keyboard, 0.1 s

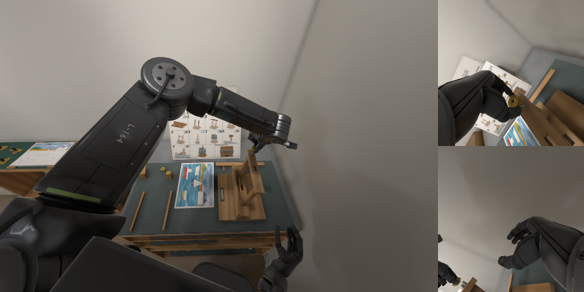R 208 511 127, -1 -21 98, 99 12 4, 36, tips 13 15 105, 18 64 105, 3 63 105, -11 64 102, -23 66 92. L 147 439 406, -22 97 0, -16 -4 -99, 11, tips 13 -22 104, 13 -55 105, 5 -38 52, -8 -35 47, -18 -35 43. Base. Head 17 46. Camera 722, 0 72 69, 100 0 0

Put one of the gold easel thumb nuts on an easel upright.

L> f3 w1 x11
